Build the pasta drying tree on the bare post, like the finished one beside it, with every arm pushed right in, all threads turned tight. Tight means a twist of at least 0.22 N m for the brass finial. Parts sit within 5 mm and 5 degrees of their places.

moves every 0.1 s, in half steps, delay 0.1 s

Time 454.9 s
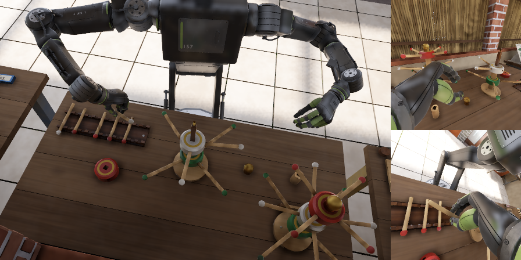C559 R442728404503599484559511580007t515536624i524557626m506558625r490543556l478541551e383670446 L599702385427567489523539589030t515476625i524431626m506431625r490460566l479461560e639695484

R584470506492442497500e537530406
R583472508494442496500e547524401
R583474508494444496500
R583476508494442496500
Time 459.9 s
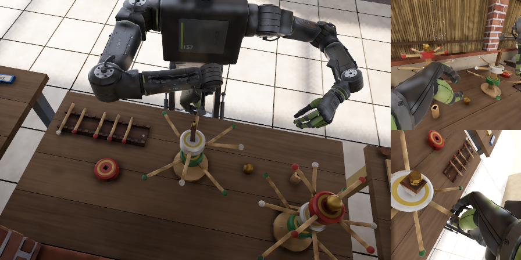C559 R514715399537592513409534524007t515536624i524557626m506558625r490543556l478541551e447661382 L600702384427567489523539589030t515476625i524431626m506431625r490460566l479461560e639696484

hold
R498500505
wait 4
R499500503t501507498i499496499m500497499
R498500501t499500500i500499500m500499500
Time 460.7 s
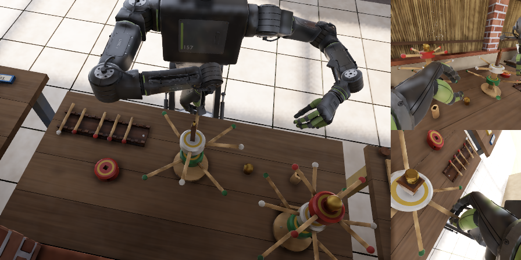C559 R515715399537592512409534524007t516536624i524557626m507558625r490543556l478541551e448661382 L600702384427567489523539589030t515476625i524431626m506431625r490460566l479461560e639696484

R498502501t500498500i500502500m500502500
Rt500496500i500504500m500504500
R498500501t500496500i500505500m500505500
Ri500505500m500503500
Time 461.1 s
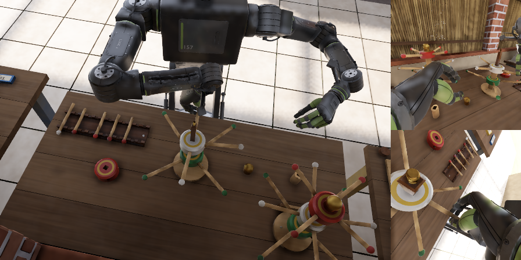C559 R515715399537592513409534524012t516533625i524560626m507560625r490543556l478541551e448662382 L600702384427567489523539589030t515476625i524431626m506431625r490460566l479461560e639696484

Rr500499502l500499501
Rr500498506l500498505
Ri499500500r500498505l500499504
Rt499495500i499504500m500505500r500498504l501499506
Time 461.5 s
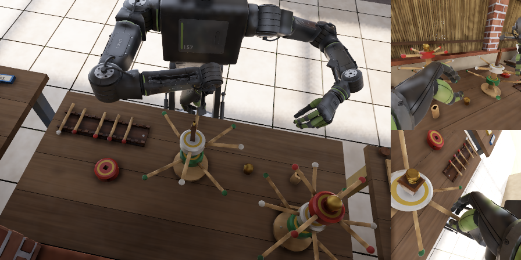C559 R515715399537592513409534524019t516530625i524564626m507563625r490542558l478540552e448662382 L600702384427567489523539589030t515476625i524431626m506431625r490460566l479461560e639696484

R501502508501500502500t499494500i500505500m500506501r500498504
R505506520l501499504
R510510537501500502500m500502500r500500502l500500502
R515512552500498504500r500501502
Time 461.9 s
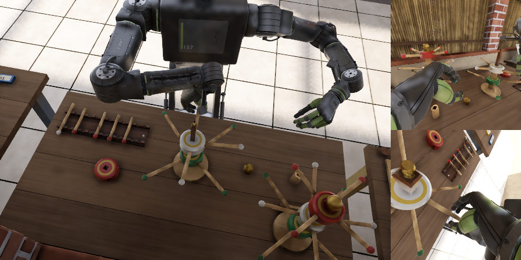C559 R515716401537592513409533524029t515525625i524569626m507569626r490539564l479539558e449662382 L600702384427567489523539589030t515476625i524431626m506431625r490460566l479461560e639696484

R517514562501498506500
R518516569502498510500e560500497
R513522573503496516500r500500501
R509530573504496523500
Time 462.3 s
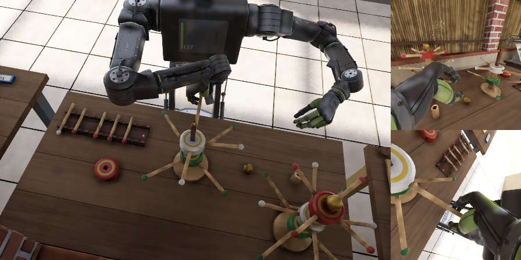C559 R519719414531594514407528523030t515524625i524569626m507569625r490540565l478539559e459663381 L600702384427567489523539589030t515476625i524431626m506431625r490460566l479461560e639695484

R502546563505496526500e572544509
R494558549505494526500e557572514
R484560533505494522500e529586515
R482552519503496516500e510584517
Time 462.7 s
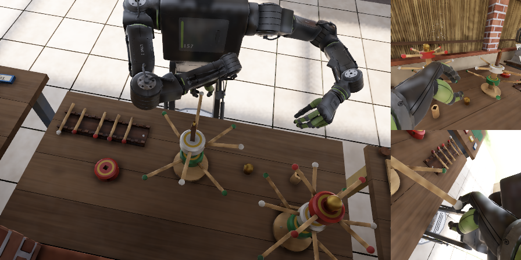C559 R520728428513598518402509520030t515524625i524569626m507569625r490540566l478539559e475672383 L600702384427567489522540589030t515476625i524431626m506431625r490460566l479461560e639695484

R486534508502498510500e500564515
R491522504e496540511
Re498516505
R498502501498500501500
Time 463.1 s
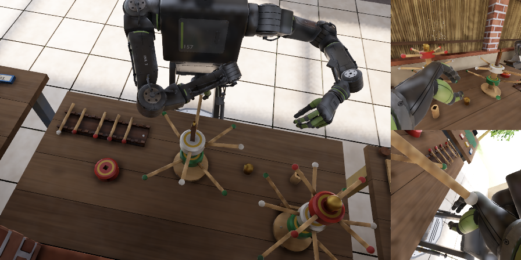C559 R517737431504598521402500518030t515524625i524569626m507569625r490540566l478539559e476686386 L600702384427567489522539589030t515476625i524431626m506431625r490460566l479461560e639695484

hold
R497500499500500500500
hold
hold
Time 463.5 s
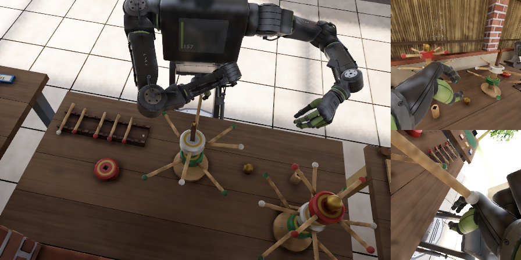C559 R517737431503598520402500518030t515524625i524569626m507569625r490540566l478539559e476687386 L600702384427567489522539589030t515476625i524431626m506431625r490460566l479461560e639695484

hold
R497500497
R497500493
R496500486
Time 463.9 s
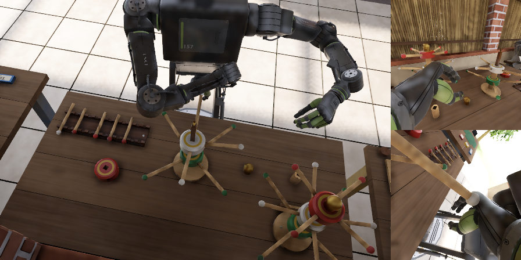C559 R516737430504598520402500518030t515524625i524569626m507569625r490540566l478539559e475687386 L600702384427567489522539589030t515476625i524431626m506431625r490460566l479461560e639695484

R496500482
R495500480
R495502480
R496502477
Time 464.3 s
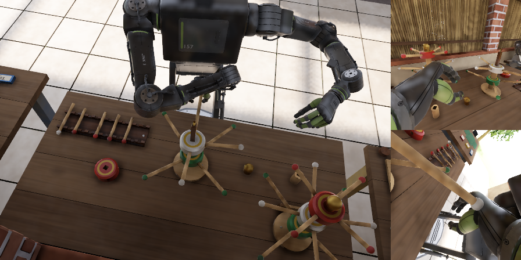C559 R516737427504598520402500518030t515524625i524569626m507569625r490540566l478539559e474686385 L600702385427567489522540589030t515476625i524431626m506431625r490460566l479461560e639695484

R496504471
R495504469
R495504469
R497504470
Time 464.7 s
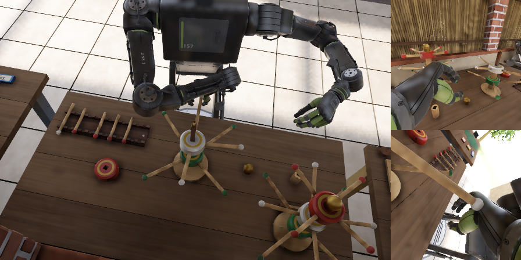C559 R516737423503598517402500517030t515524625i524569626m507569625r490540566l478539559e473684385 L600702385427567488522540589030t515476625i524431626m506431625r490460566l479461560e639695484

R497504473
R496504477
R495504480
R495502485
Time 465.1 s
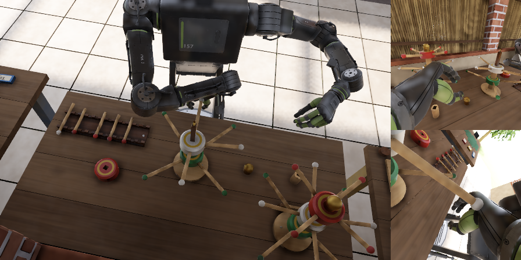C559 R516737420503599517402500517030t515524625i524569626m507569625r490540566l478539559e472684384 L600702385427567489522540589030t515476625i524431626m506431625r490460566l479461560e639695484

hold
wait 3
R496502491
R498500495
R498496505
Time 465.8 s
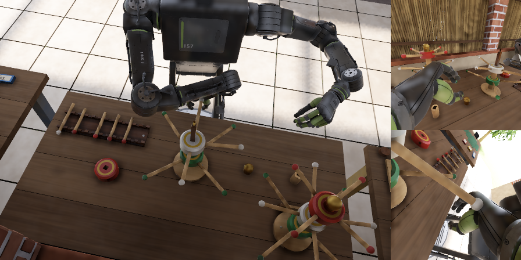C559 R516737419503599516401500517030t515524625i524569626m507569625r490540566l478539559e472684384 L600702385427567489522540589030t515476625i524431626m506431625r490460566l479461560e639695484

R501488517
R502466523
R499446522505504498500t500506500i500493500m500495500e504472494
R490432511501510497500e489440485
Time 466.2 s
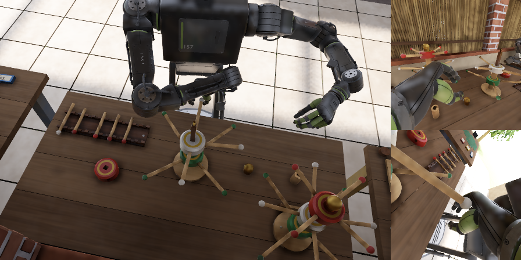C559 R516732423504598519402500518030t515524625i524569626m507569625r490540566l478539559e473683384 L600702384427567489523539589030t515476625i524431626m506431625r490460566l479461560e639695484

R478426499501518497500t500506500i500493500m500495500e470416483
R465430490500530496500t500503499i499497499m500499499e442404484
R456442485498538495500t501507498i499496499m499497499r500500499l501500499e422408492 Le502498499
R447450480496544495500t500502499i500498499m500499499r500501500l501500500e399432500
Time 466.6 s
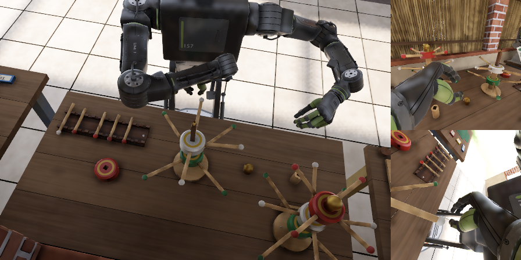C559 R511716422510598517406503535016t515531624i524561625m507564625r490540566l478539559e466666381 L600702384427567489522539589030t515476625i524431626m506431625r490460566l479461560e639695484

R439456477497550497500t501506498i500497499m500497499r500500498l500500499e386458510
R433466473499554498500t501508498i499496499m500496499r500500497l500500497
R427476470499556498500t501509498i499496499m500495499r500500497
R422490469500558500500r500500497
